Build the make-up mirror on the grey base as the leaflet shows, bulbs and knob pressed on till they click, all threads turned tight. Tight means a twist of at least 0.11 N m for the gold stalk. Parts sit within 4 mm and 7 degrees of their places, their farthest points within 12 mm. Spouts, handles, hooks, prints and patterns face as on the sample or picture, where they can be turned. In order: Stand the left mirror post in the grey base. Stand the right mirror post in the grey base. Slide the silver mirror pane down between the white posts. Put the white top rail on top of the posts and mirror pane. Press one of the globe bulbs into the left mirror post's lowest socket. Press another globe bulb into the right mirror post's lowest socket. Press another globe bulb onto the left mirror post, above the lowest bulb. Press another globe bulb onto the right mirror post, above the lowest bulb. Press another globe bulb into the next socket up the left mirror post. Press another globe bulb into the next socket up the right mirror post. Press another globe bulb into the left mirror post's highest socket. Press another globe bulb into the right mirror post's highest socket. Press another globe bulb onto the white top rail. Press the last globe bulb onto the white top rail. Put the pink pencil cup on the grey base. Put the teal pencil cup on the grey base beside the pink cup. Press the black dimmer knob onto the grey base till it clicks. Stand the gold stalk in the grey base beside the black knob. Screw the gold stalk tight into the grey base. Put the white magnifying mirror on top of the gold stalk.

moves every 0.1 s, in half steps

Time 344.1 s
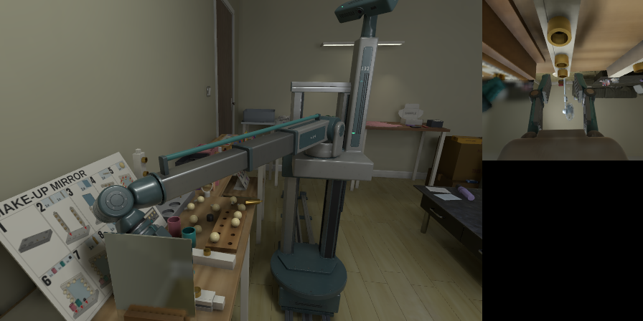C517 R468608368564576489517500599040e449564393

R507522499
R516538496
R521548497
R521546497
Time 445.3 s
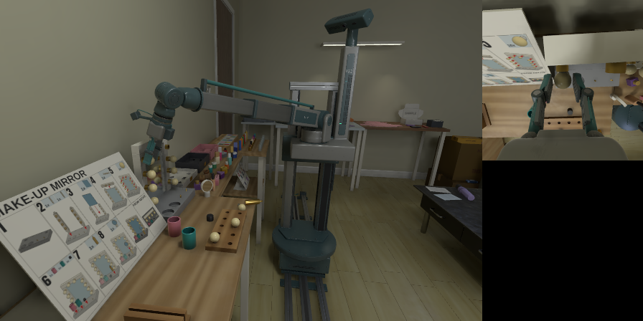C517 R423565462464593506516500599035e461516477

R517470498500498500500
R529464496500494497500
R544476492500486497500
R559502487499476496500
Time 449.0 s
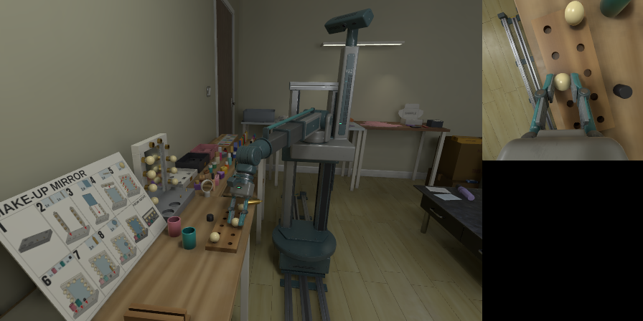C517 R497614444481588457408500540027e521563490

R500498500
R500488500
R499474501501500501500
R494456505504496504500
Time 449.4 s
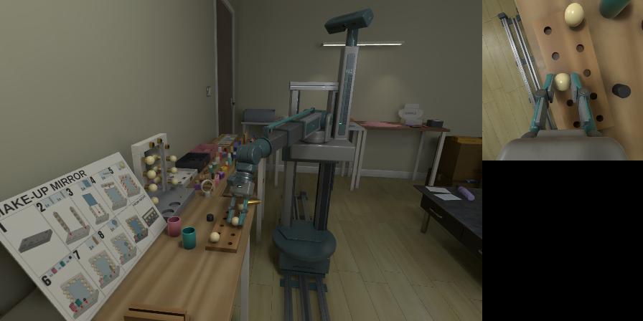C517 R497613444481588457408500540026e521561489

R488444514507492510500
R472442531515482522500
R455448549524470535500
R437448571536456548500
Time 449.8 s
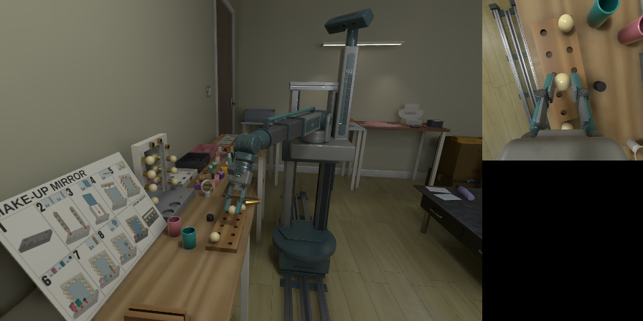C517 R493603448475589461406487531026e520553491

R424446586547448557500
R414440598555440563500
R406436605564438564500
R403434608572436564500
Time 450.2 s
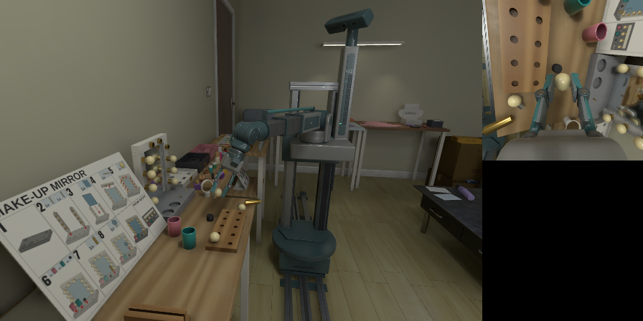C517 R479594464455586476413452490026e519546498

R402432609578438561500
R403434610584442556500
R403434610587444553500
R403432610591448549500
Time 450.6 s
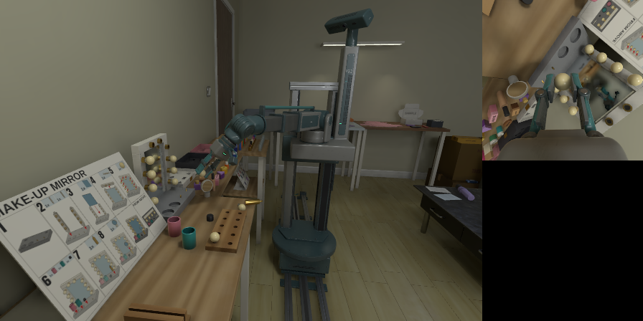C517 R462582483433574494445444438026e516542506

R405432609594452547500
R411436601592460541500
R420442590585468533500
R429454573570476526500
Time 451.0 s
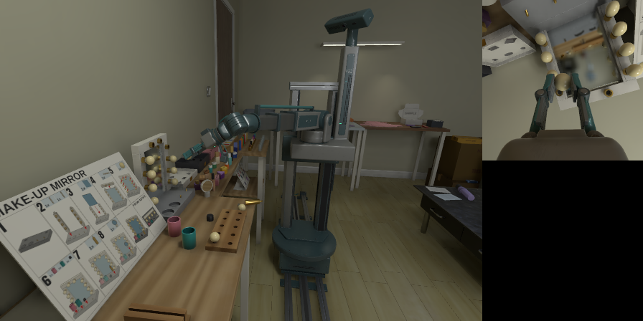C517 R447571500416554509476478406026e511542514

R437464558556482519500
R447478537535490511500
R458488522518494508500
R474496510
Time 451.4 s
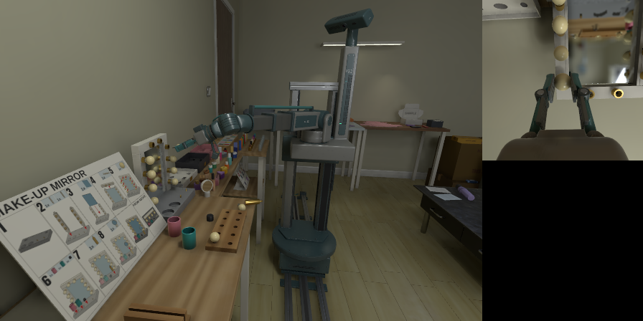C517 R437566508411544514484501401026e505543518

hold
R497500500500500500500
hold
hold
R499502501500502497500
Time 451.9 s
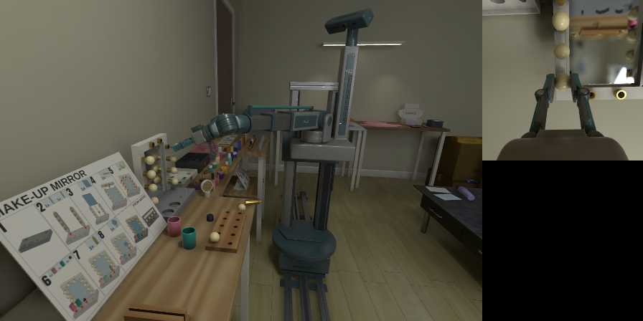C517 R436566508411543514485501401026e504543518

R499502501500504497500
R496502501499506496500
R494502500
R490500501
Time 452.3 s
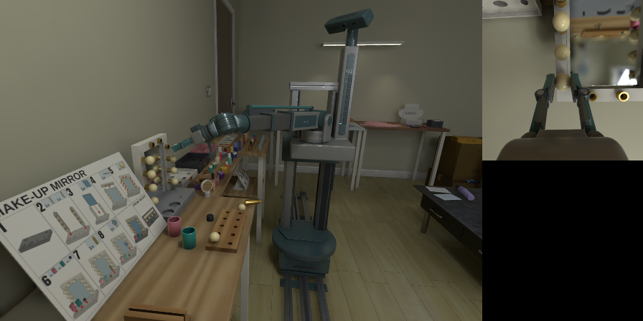C517 R435567509412545516482501402026e503543517

R487500504
R484500504
R483500502
R480500502500500497500
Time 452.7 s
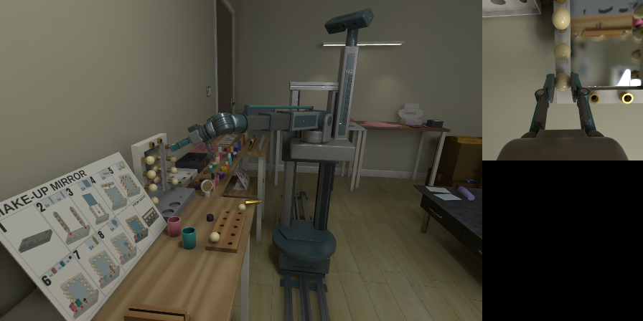C517 R432567509412545516482501402026e500543517

R476498503500500494500
R467496506499500490500
R460494507498500489500
R454492506498500489500
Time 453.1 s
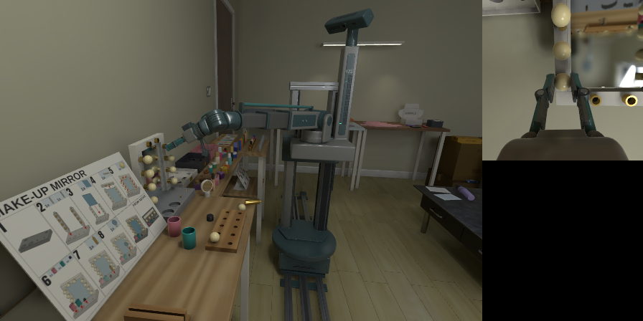C517 R427566510415550516482501402026e495540518

R453494508498500489500
R454494506499500490500
R454496506499500493500
R459498505
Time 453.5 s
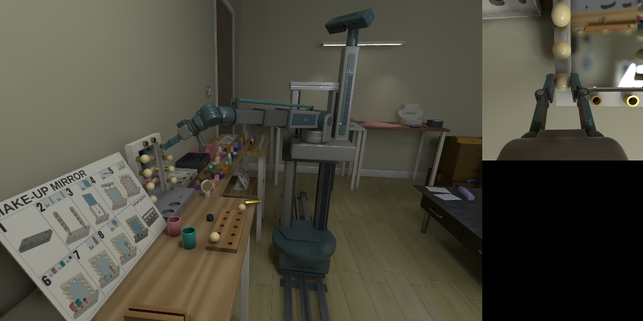C517 R424565510419557516482502402026e488536518

R463498504500500503500
R474500502502500509500
R487502501502500514500
R507506499503500519500
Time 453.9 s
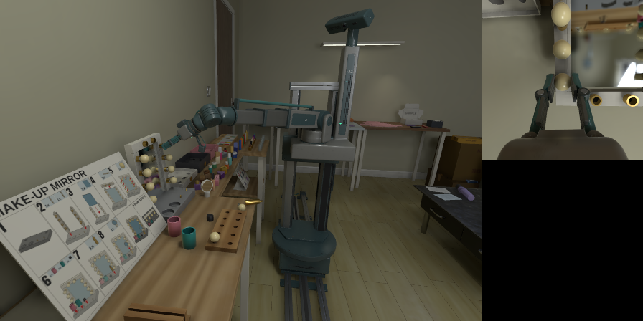C517 R424565510418555516482502402026e488536518

R524508497503500521500
R531510496502500520500
R531510496502500514500
R521508497
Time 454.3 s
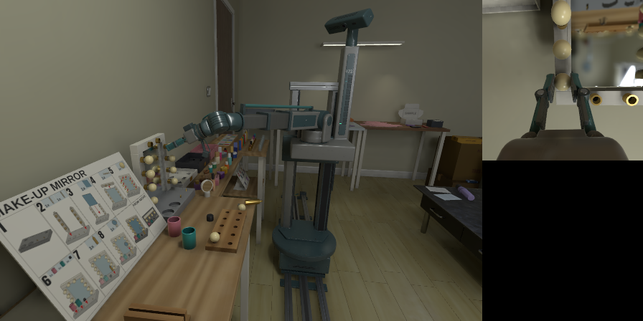C517 R429566510412545517482501402026e496542518

hold
R504502499500500500500
hold
hold
hold
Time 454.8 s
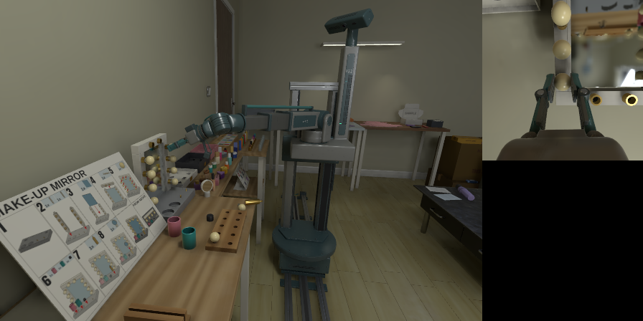C517 R430566510412545517482501402026e498543518

R500500500499500499511
hold
hold
R500500500
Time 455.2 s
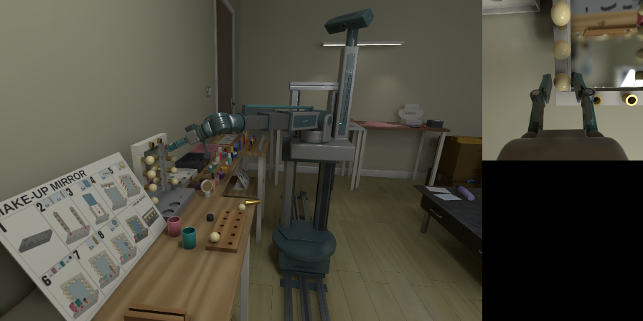C517 R430566509412545516482501402037e498543518

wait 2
R507498499
R517492498
R532488490500500497500
R548484481497500494500
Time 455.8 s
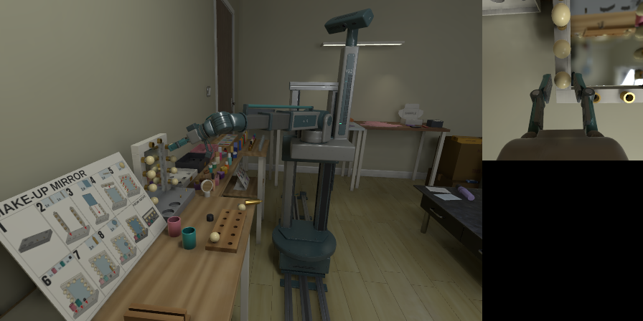C517 R432566509412546516482501402037e500542517

R553494463495500486500
R552512441490500474500
R549536417485502460500
R550552395481504447500
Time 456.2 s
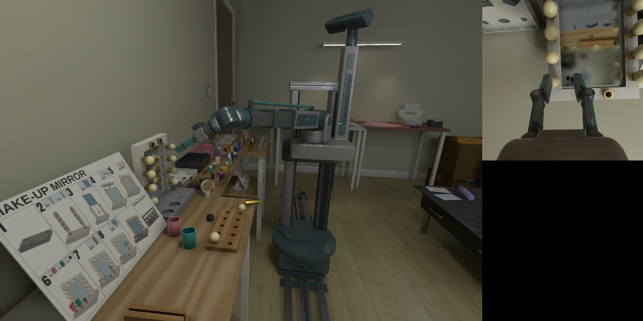C517 R441567500419557514482498402037e504537511

R555560379477506437500
R560564370476506432500
R561566365475506431500
R561566365476506430500
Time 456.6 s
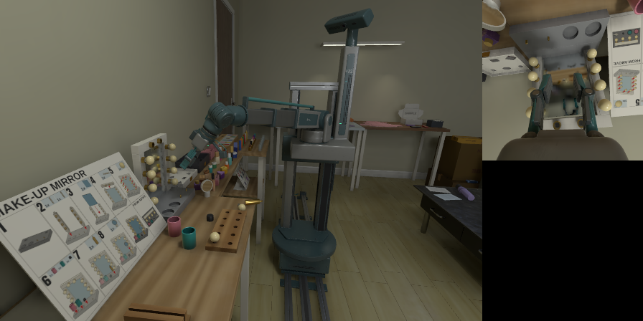C517 R451577479446584507477493403037e497533494

R562566367476506430500
R562564367479508430500
R562564367479508430500
R563562364480508428500
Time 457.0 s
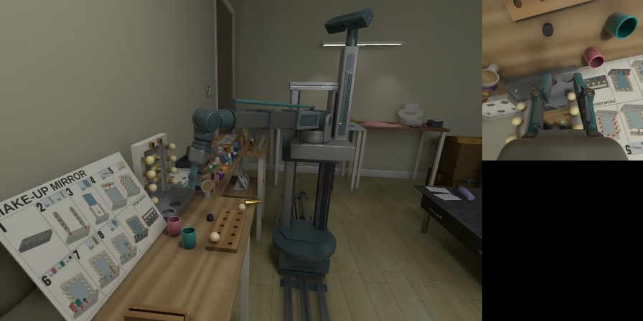C517 R462588456484599496469492405037e486535477

R561562368480508428500
R559560372482508430500
R552554385486508437500
R545546401488506446500
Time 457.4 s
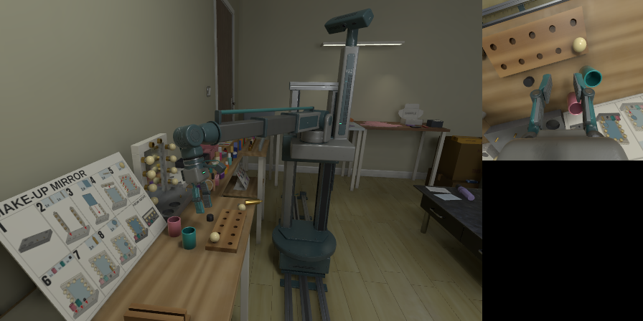C517 R472598434524596486462496407037e474545461

R534536425492506459500
R522526450493504471500
R513514469495502483500
hold
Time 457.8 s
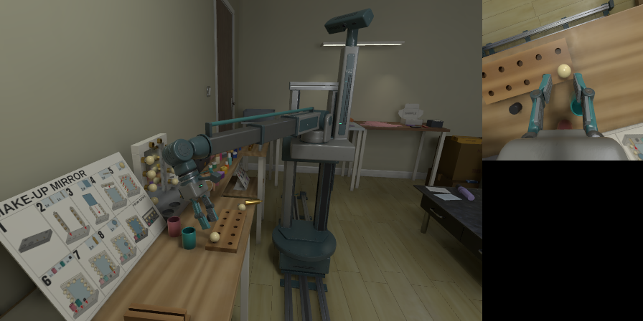C517 R477603424542589482460500408037e469553453

hold
R500502500
hold
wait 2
R503510500
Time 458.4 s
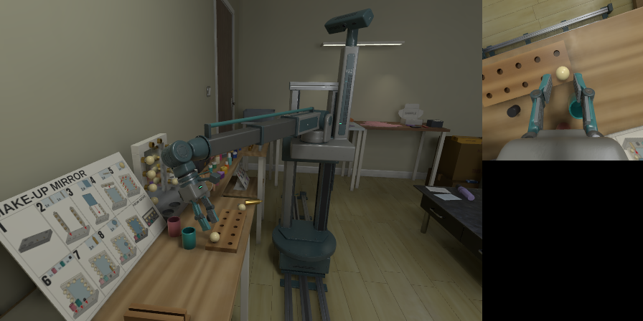C517 R477604423543588481460500408037e468553453

R507522499
R513540496
R516550494
R513548493
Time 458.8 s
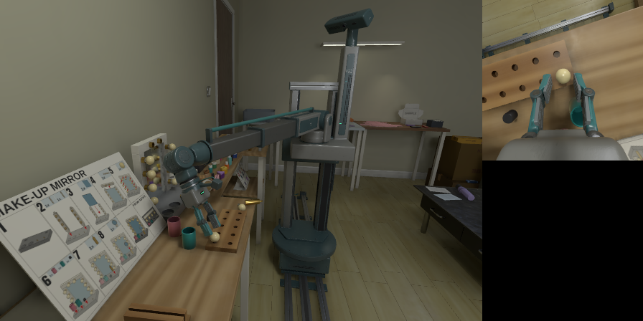C517 R479609423543588481460500408037e470558453

R510538493
R506524497
R504512499500500500463
hold
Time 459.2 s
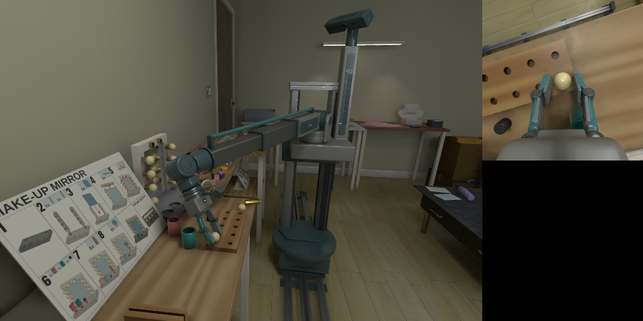C517 R480614422543588481460500408037e471563452

hold
hold
hold
hold
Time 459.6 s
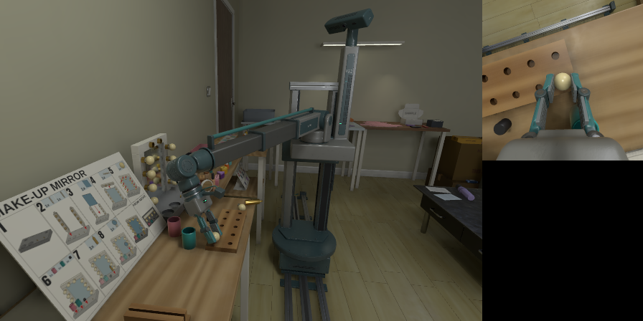C517 R480614422543588481460500408027e471563452

R500498500
R500486500
R499472501
R495452507501500504500
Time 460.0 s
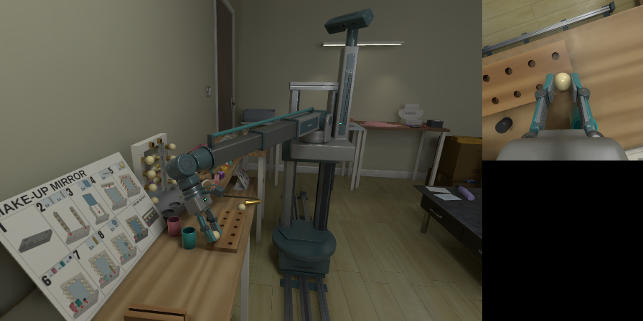C517 R480612422543588481460500408026e471561452

R488438516502500511500
R470432535504498529500
R454430556509496546500
R437428577514494563500
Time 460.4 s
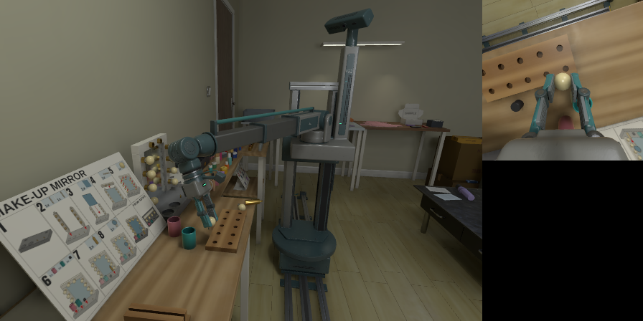C517 R476602427531594484461497408026e474549456

R427420592517492574500
R418414600518492581500
R415408605520490584500
R415406605522490586500
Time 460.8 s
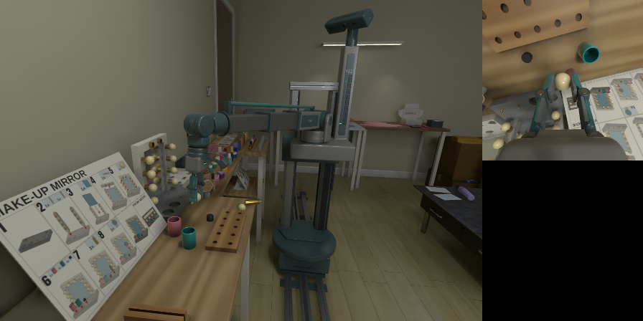C517 R463588443488599493468490406026e485534466

R415406605525492586500
R415406605525492586500
R415406605526494585500
R418410600528494580500
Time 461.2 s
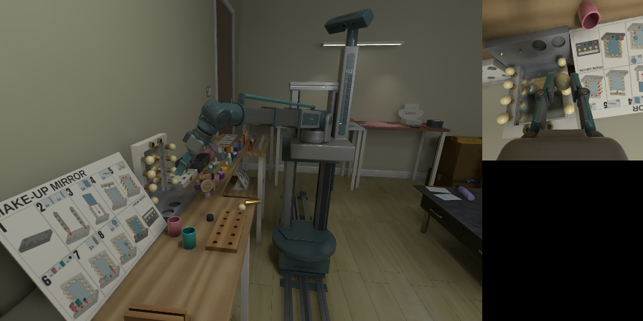C517 R448572461442581504478490403026e496529478

R424414592526496576500
R433428575523496563500
R441446560518498549500
R450466540511498530500
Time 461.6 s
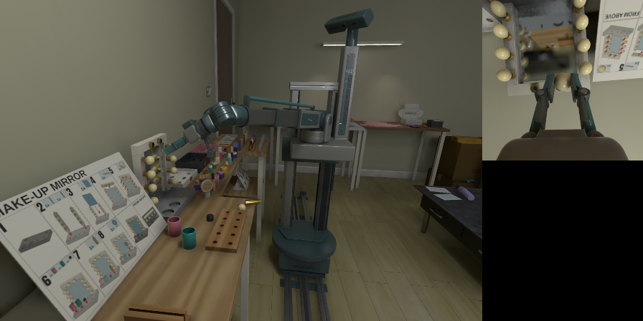C517 R436559475416553512483496402026e500532487

R459484524
R474494510501500507500
R487498504500500503500
hold
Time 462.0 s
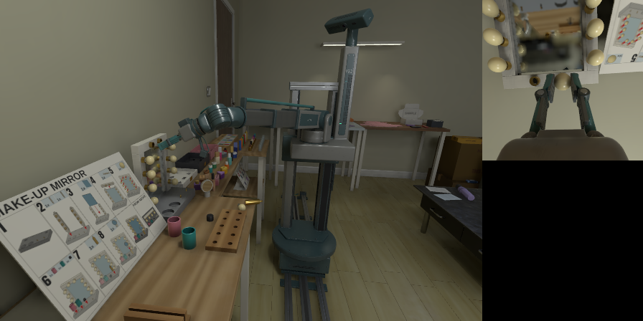C517 R431557477412546513484497401026e497533489

hold
R497500500
R493502501
R489502502500498497500
R486500502
